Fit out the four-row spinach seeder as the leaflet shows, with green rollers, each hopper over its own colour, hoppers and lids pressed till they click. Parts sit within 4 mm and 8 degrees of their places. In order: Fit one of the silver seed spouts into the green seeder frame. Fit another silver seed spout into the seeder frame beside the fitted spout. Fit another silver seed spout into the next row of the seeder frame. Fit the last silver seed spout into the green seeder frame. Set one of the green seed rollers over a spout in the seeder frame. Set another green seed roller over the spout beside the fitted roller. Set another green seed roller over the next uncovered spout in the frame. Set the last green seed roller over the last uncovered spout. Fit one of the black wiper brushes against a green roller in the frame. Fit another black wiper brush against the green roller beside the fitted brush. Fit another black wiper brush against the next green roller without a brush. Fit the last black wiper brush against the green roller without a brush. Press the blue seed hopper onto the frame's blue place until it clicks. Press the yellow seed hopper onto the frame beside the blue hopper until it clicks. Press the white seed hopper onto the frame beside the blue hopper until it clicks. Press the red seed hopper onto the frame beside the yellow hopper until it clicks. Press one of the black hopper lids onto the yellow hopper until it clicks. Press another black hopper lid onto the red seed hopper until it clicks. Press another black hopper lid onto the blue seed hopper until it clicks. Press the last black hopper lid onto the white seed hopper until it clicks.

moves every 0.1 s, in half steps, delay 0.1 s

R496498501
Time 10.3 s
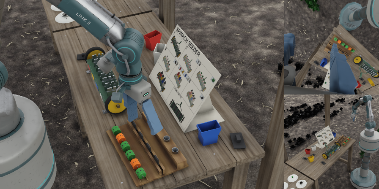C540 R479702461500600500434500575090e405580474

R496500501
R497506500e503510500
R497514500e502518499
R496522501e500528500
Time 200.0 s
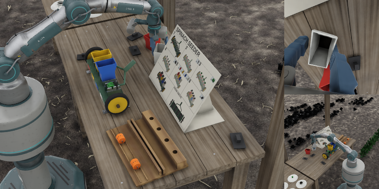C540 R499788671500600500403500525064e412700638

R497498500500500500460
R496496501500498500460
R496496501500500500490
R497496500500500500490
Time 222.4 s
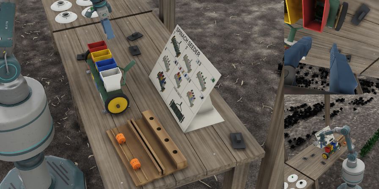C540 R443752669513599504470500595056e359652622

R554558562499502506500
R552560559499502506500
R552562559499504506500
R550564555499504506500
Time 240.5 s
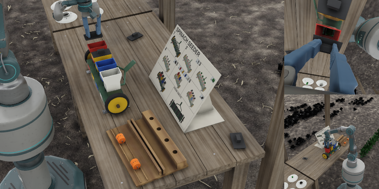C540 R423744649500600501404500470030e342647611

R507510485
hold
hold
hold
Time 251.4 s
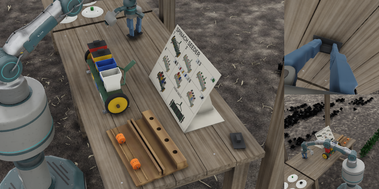C540 R469790727500600500421500438030e398706666

R482440437500506500500
R478440418501508502500
R477438413498508501500
R479440412498506501500
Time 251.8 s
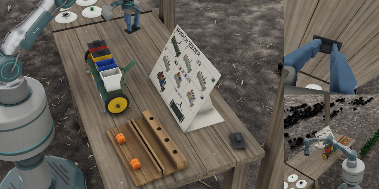C540 R466777716501600501419501441030e393690658

R478440415498506501500
R477440413498508501500
R476442411498508501500
R476446409498508501500
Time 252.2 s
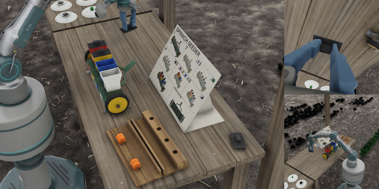C540 R461764698500600501416501445030e386674645

R476448409498508501500
R475452407498508501500
R476456404498508501500
R474460403498508501500
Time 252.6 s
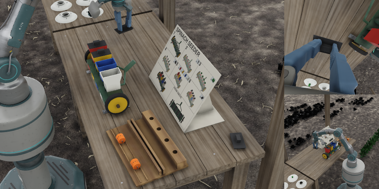C540 R456754679500600501413501450030e377663633

R474464403497508500500
R475468400497506500500
R475470400498508501500
R475474400498508501500
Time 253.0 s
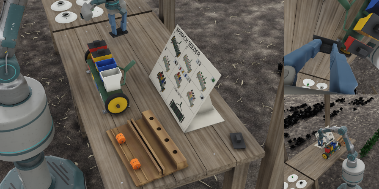C540 R451746658500600500411501455030e367655621

R474478398498508501500
R474478398497508500500
R474480398497508500500
R474484398498508501500
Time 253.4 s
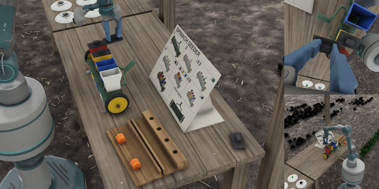C540 R446742636500600501408500461030e358650612

R473492401500508500500
R475508407497506500500
R479522419497506500500
R485524442498506501500
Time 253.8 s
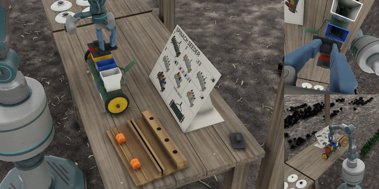C540 R440741615500600501406500466030e350648606

R490520465
R494510485
hold
hold
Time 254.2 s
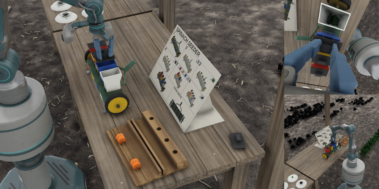C540 R438746607500600500405500468030e350648605

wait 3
R497498502
hold
hold
R496496501
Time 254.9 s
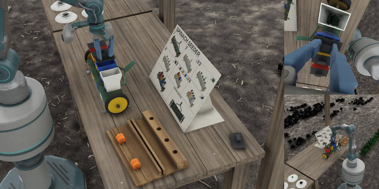C540 R438746607500600500405500468030e350648605

hold
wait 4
R498504501
R500512500499500498500
R500518500
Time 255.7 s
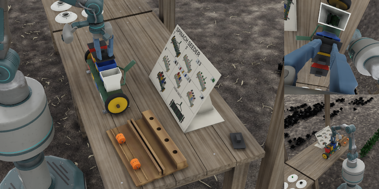C540 R438746607500600500405500468030e350648605

R497518500
R496514501
R497512500
R497512500
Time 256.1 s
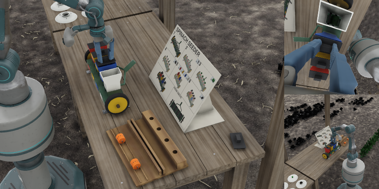C540 R438750607500600500405500468030e351648605

R497514500
R496514501
R496518501
R496524501
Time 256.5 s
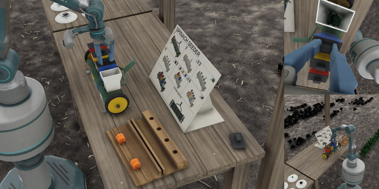C540 R438753607501600500405501468030e352649605

R497526500
R497528500
hold
hold
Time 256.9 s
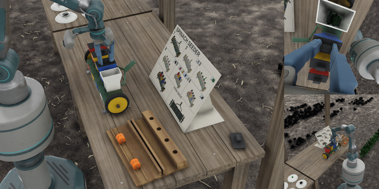C540 R438753607501600500405501468030e353649605

R497512500
R497498500500500500500
R497494500
hold
R497492500
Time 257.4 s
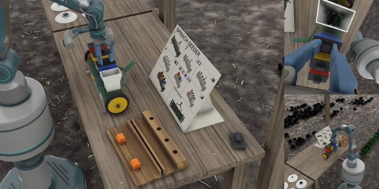C540 R438753607500600500405500468030e352649605

hold
hold
R497496500
R497500500
hold
hold
R497500500500500500513
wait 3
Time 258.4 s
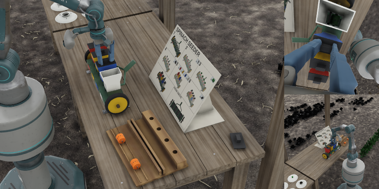C540 R438753607500600500405500468036e352649605

hold
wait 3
R494492499
R490480497
R490458497
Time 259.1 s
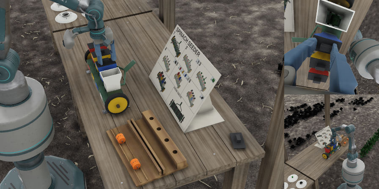C540 R438752607500600500405500468044e352649605

R494440499
R497444502
R498458501
R497478500
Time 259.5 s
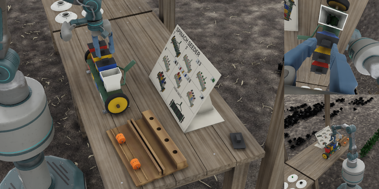C540 R437741607501600500405500468044e347648605

hold
hold
hold
B499499500
B498494500
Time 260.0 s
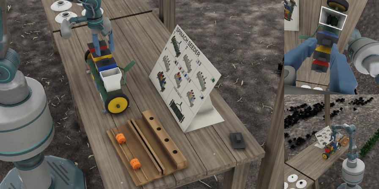C540 R437740606500600500405500468044e347648605

B495487500
R499498498 B492479500
B489473500
B487467500
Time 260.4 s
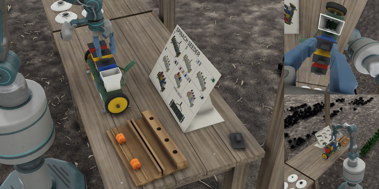C540 R439740600501600500405500468044e348647600

B485461500
B483455500
B481449500
B479445500
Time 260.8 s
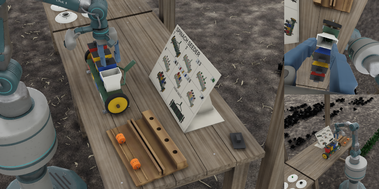C540 R446740583501600500405500468044e354647583

B477441500
B476438501
B475435501
B474433500
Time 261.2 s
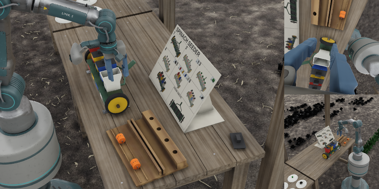C540 R455740557500600500405500468044e363647558

B474432500
B474431500
B474432500
B474433500
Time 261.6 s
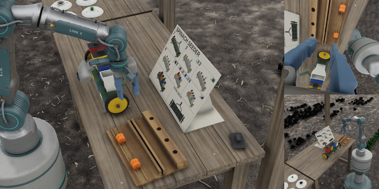C540 R466740528500600500405500468044e374647529

B475434500
B476437500
B477440500
B478444500
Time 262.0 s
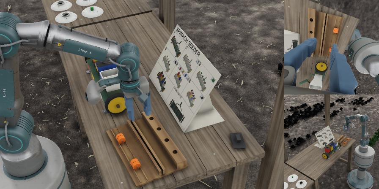C540 R476740500500600500405500468044e384647501

B480448500
B482453500
B484458500
B486465501
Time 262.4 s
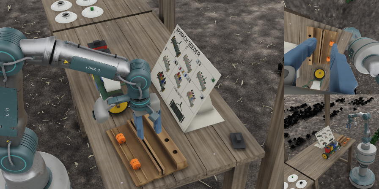C540 R484740478500600500405500468044e393647478

B489471501
B491477500
B494484500
B497492500
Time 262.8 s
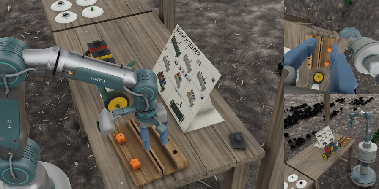C540 R489740466500600500405500468044e397647465

hold
hold
hold
hold
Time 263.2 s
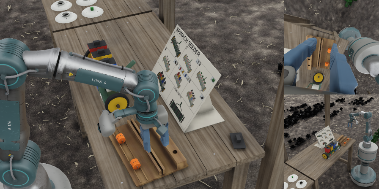C540 R489740465500600500405500468044e398647463

hold
hold
R514506510499494498500
R532514521496486498500
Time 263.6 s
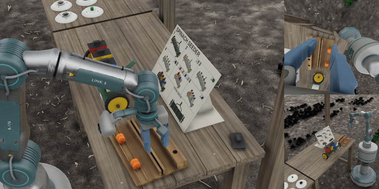C540 R489740465501600500405500468044e398648463

R556526534493476497500
R572532542492470496500
R581536548491466494500
R585538550490464493500
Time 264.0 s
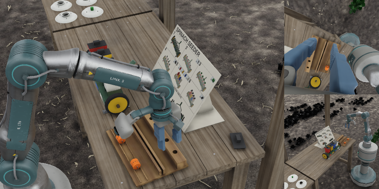C540 R503746473503600495413500451044e410650466

R586538551491464491500
R586538551493464490500
R588538550493464490500
R588538550493464490500
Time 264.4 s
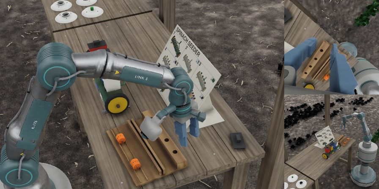C540 R522755483509599490429499429044e427657472

R589538552495464489500
R587536553496464488500
R587536553496464488500
R589538552495464486500
